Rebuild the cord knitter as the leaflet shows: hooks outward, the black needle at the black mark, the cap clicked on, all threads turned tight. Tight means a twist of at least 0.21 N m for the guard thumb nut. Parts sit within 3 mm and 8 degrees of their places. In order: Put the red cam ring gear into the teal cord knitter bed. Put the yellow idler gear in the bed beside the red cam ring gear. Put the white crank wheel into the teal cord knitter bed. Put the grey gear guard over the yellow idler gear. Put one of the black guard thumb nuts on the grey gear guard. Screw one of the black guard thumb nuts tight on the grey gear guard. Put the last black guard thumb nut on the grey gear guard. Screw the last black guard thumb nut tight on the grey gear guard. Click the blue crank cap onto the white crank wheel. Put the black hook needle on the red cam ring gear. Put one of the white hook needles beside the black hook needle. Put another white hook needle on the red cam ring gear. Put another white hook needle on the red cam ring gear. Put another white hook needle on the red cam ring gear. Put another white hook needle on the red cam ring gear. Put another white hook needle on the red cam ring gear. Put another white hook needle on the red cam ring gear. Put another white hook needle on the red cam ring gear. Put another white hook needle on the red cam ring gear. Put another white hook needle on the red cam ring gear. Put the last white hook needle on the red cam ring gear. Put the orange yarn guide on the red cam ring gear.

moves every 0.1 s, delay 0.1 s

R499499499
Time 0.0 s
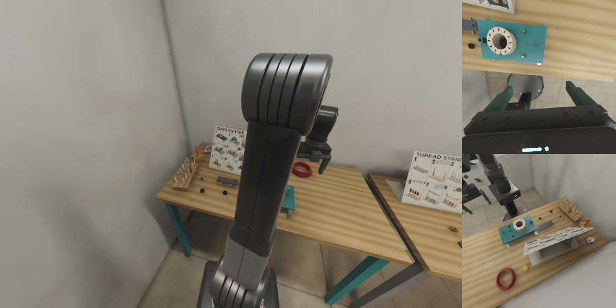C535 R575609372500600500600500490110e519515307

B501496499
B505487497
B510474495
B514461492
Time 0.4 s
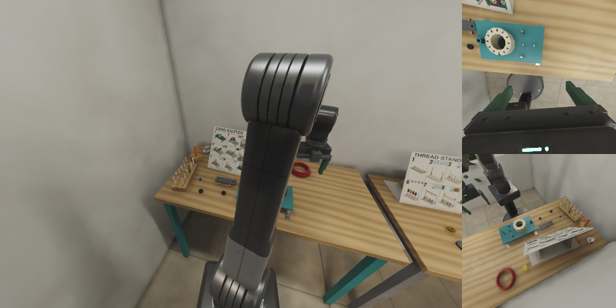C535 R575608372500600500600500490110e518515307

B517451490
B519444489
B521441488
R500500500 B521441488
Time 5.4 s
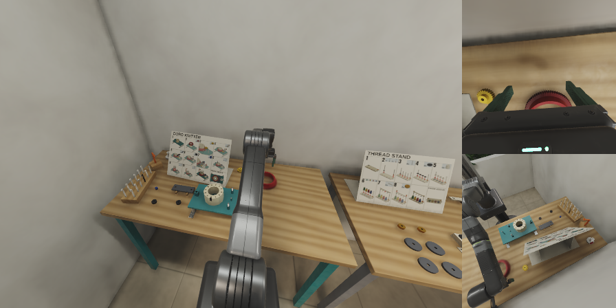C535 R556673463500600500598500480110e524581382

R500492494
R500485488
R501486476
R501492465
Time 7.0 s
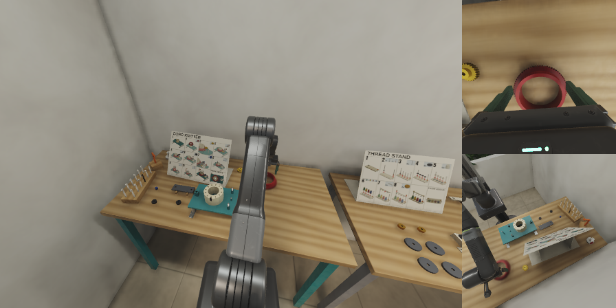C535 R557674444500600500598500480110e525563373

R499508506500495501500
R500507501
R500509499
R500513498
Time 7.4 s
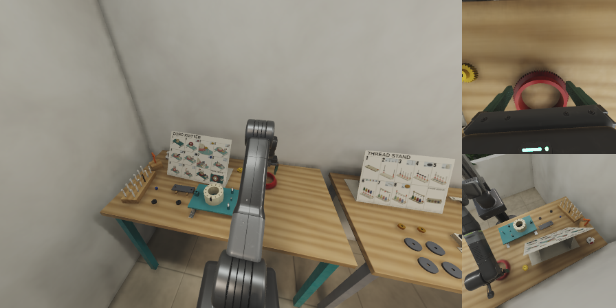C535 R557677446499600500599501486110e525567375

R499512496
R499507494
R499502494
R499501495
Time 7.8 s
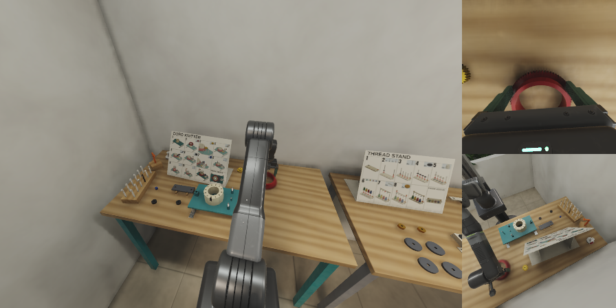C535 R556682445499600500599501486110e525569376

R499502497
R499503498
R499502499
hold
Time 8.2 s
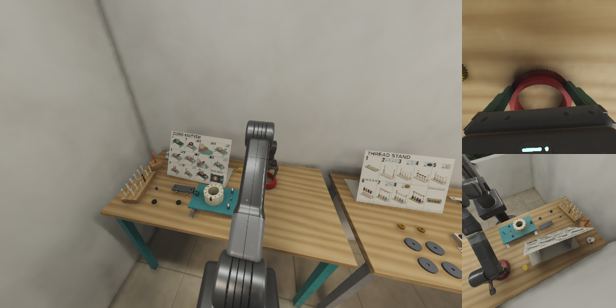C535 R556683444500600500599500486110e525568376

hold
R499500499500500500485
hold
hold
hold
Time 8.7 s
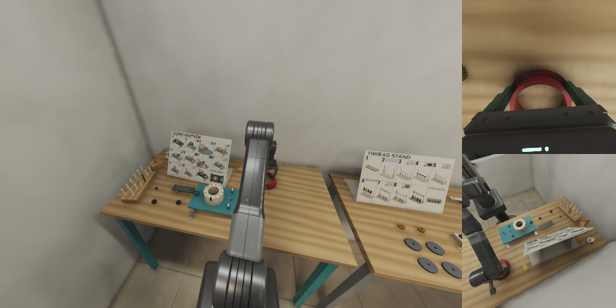C535 R556683444500600500599500486110e525569376

hold
R500500499
R500499499
R500496499
R500495499
hold
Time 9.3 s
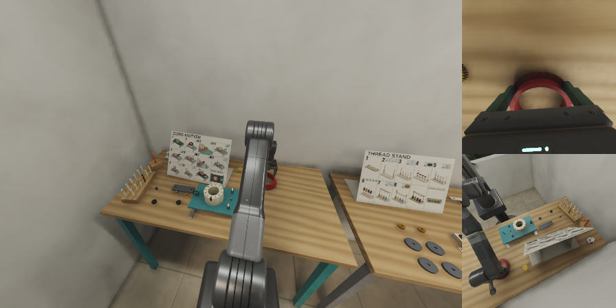C535 R556682444500600500599500486104e525568376

hold
hold
R499485499
R497470498
R491456494
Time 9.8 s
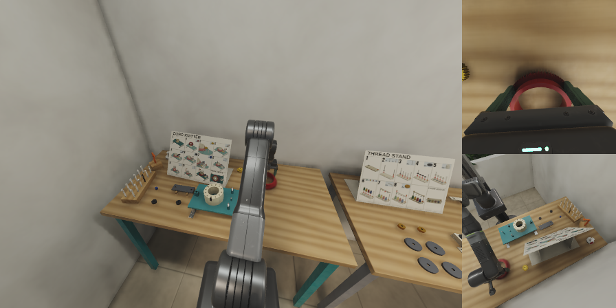C535 R556680444500600500599500486104e525567375

R484451490
R474452485499501500500
R465459480
R458469476
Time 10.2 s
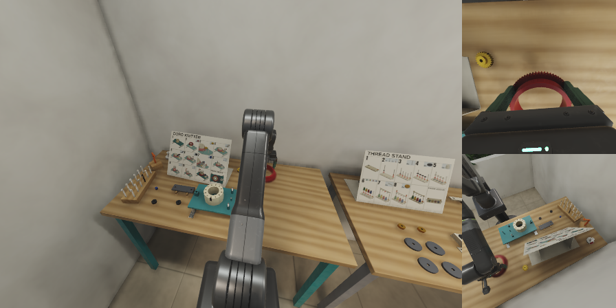C535 R550661440500600500599500485104e520553367

R454477473500501500500
R452484472
R451489471500501500500
R450493471
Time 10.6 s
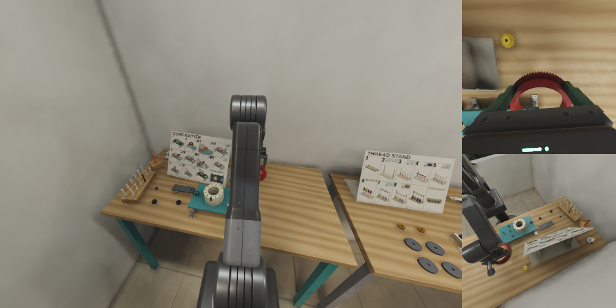C535 R531651430500600501599500484104e510540356

R450494471499501501500
R450494470499502501500
R451494470
R450495470500501500500
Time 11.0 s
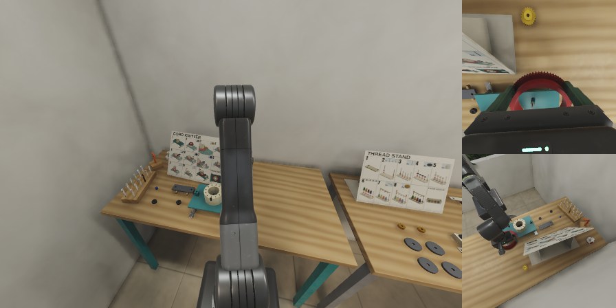C535 R510648418500600500598500482104e500532346

R451496471
R452498472
R456501474
R467506480500501501500
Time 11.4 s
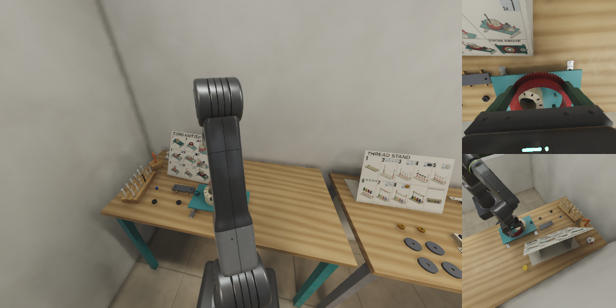C535 R489647406501600501598500481104e491527336

R480508487
R491506493
R498501497499500500500
R501499499
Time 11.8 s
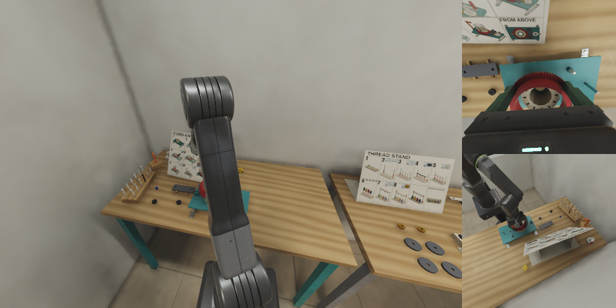C535 R479650400500600501598500480104e487526334

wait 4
R501499499
hold
hold
R501504499
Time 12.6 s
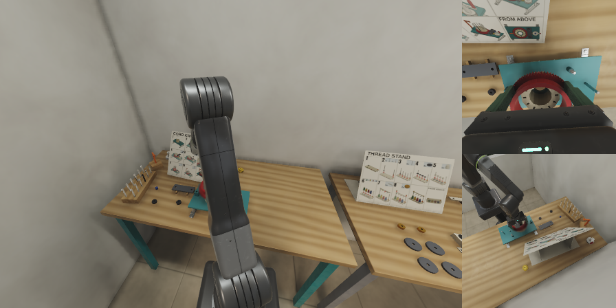C535 R479650400500600500598500480104e486526334

R502508499
R502509499499500500500
R501507499
R500511499
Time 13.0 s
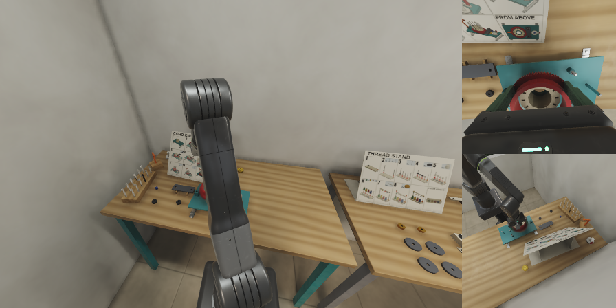C535 R480653400500600500598500480104e486528336

R500516498
R500518498
R501518499
R501519499
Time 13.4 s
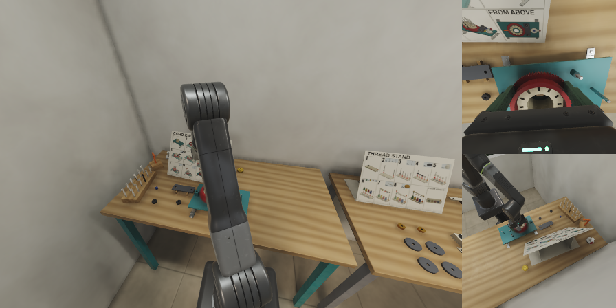C535 R479660400500600499598500480104e484530340

R501517499
R500511499
R500505499
hold
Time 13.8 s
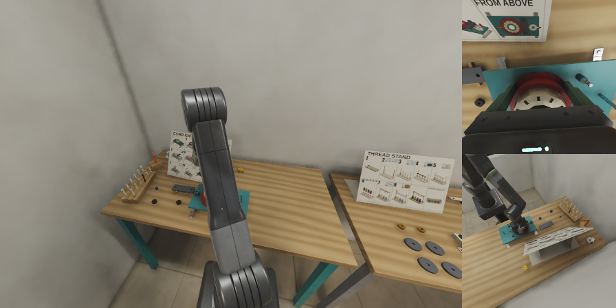C535 R480667400500600499598500480104e483534345

hold
hold
R501500499500500500510
hold
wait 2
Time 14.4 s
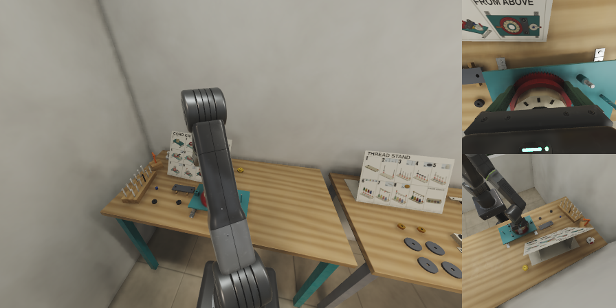C535 R479668400500600500598500480104e483534346

R501498499
R501495501
R501487502
R501478501
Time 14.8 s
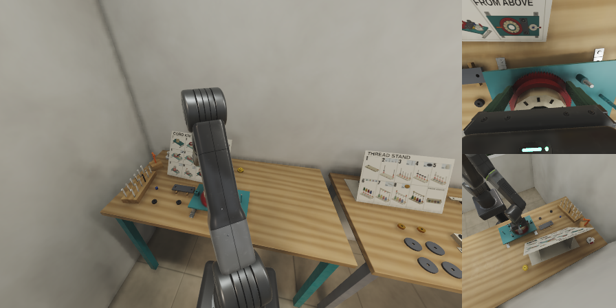C535 R480667400500600499598500480110e483534345

R502468500500499500500
R503462501501498500500
R509461507501494500460
R519464517502488500460
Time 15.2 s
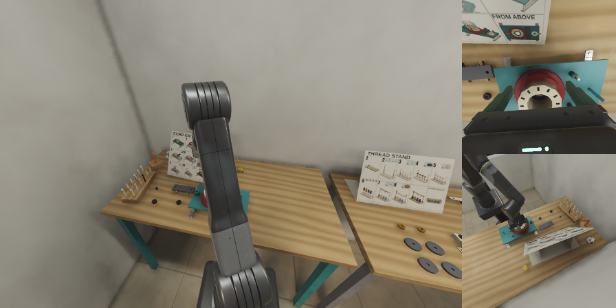C535 R480657401500600499598500481110e486529338

R530475526503482500460
R537489533504476500460
R539501536504471500462
R538508535505469501500
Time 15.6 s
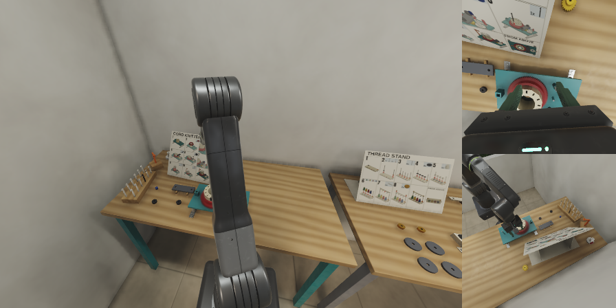C535 R491644412499600504600500507070e492527338

R536511534505469501500
R534511534505469502500
R531512535505469502500
R529512536505469503500
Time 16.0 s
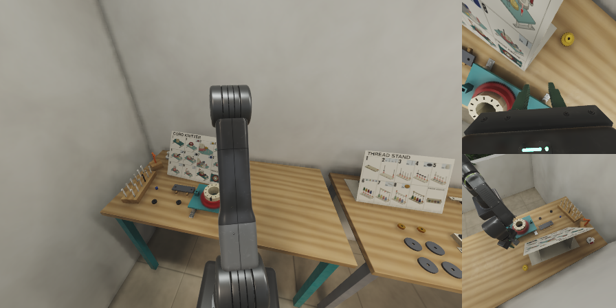C535 R506649427494599509587501550038e500534349

R524513539505468504500
R519513543504468504500
R511516546503471504500
R501520546503474504500
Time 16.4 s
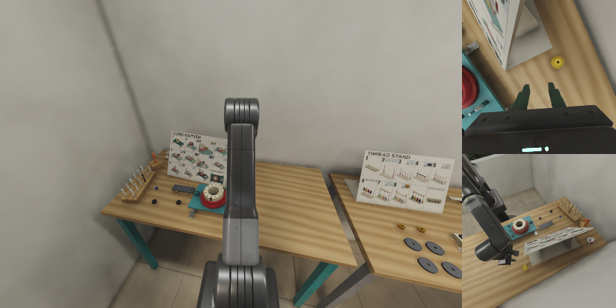C535 R517654444484598510555501584038e508546362

R496529538502478503500
R495538525502484502500
R497539513502490501500
R498530505501495501500
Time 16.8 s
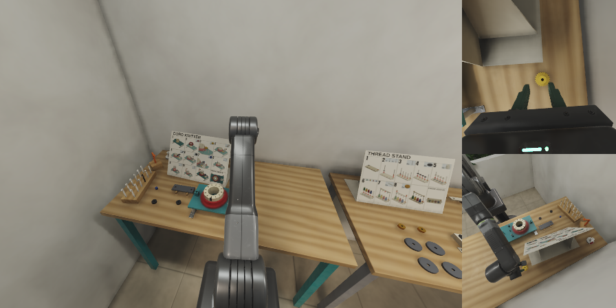C535 R516667460477597505525501597038e510566376

R499518501501498501500
R500508499
hold
hold
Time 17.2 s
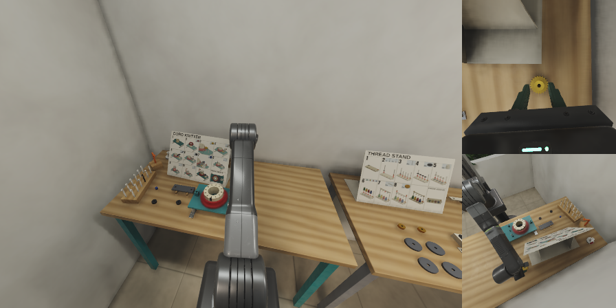C535 R516676462475597505520500598038e510572380

hold
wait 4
R499505499
R499511499499499499500
R500512499
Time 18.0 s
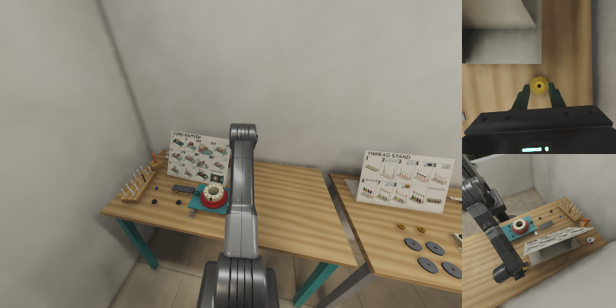C535 R516678462476597505520500598038e510572380

R500508500500500500500
R500505500
R500503499
hold
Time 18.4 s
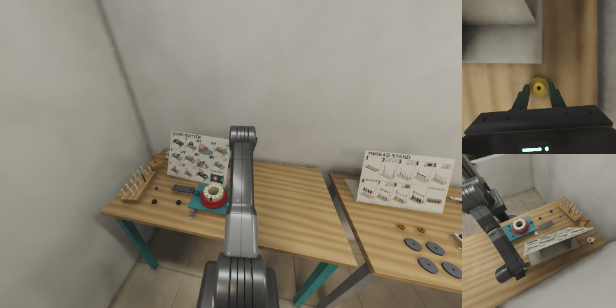C535 R516681462476597504520500598038e510575382

R500500499
R500499499500500500462
hold
hold
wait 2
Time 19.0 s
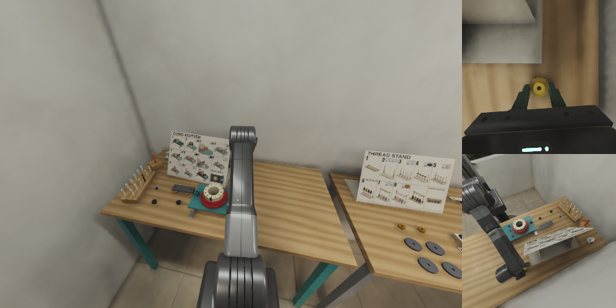C535 R516682462476597504520501598030e510576382

hold
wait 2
R500487499
R500473498
R499459495
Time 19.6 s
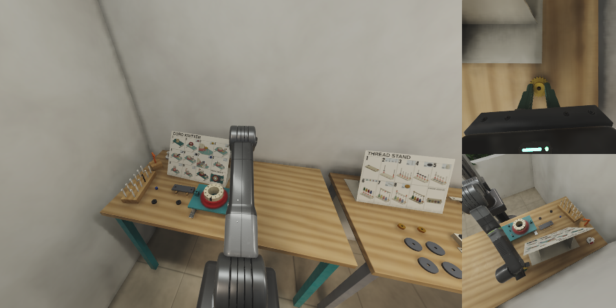C535 R516680461476597504520501598023e510575381

R498453491
R497449485
R496451478
R494456470
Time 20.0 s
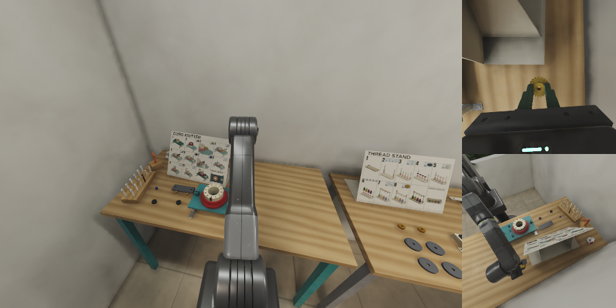C535 R515661458476597505520500598023e510562374

R492463463
R490471456
R489479451
R489488448
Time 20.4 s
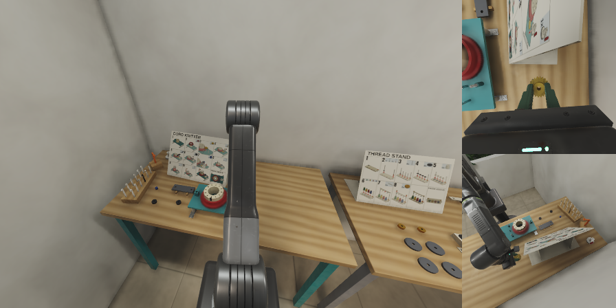C535 R512645444476597505520500598023e508544360

R489494447
R489497447
R489499447
R489502446
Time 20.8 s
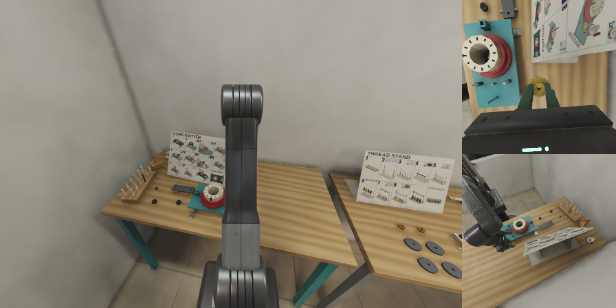C535 R507642422476597505520500598023e506531344

R489505447
R490510448
R490516451
R491525458
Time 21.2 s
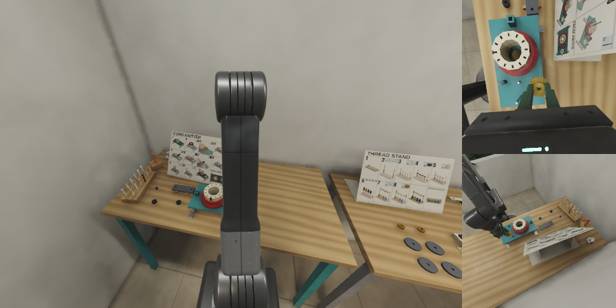C535 R503644402476597505520500598023e504523331

R493531468
R496529481
R499522491
R500511497
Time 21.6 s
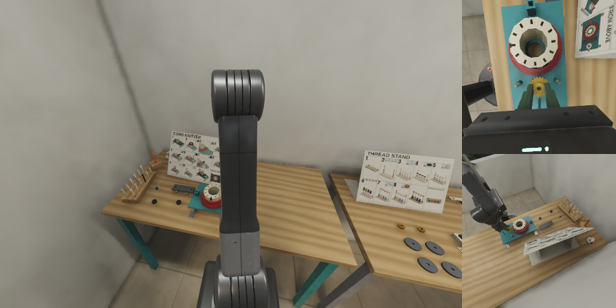C535 R500656386476597504520500598023e502523331

hold
hold
R500501499
R500503499
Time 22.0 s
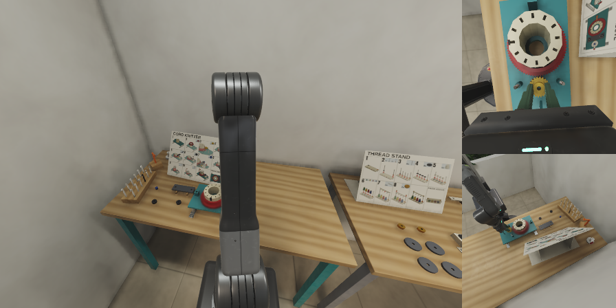C535 R500659385476597504520500598023e502524333

R500505499
R500507499
R500512499
R501515500
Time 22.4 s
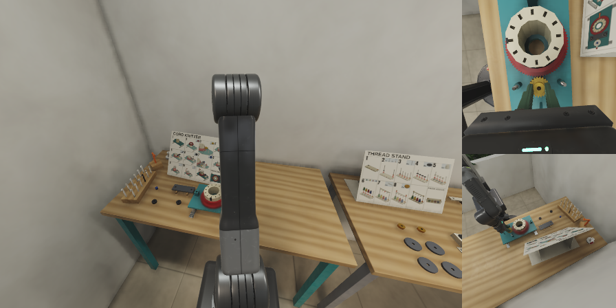C535 R500662385476597504520500598023e502525335

R501512500
R500506499
R500501499
hold
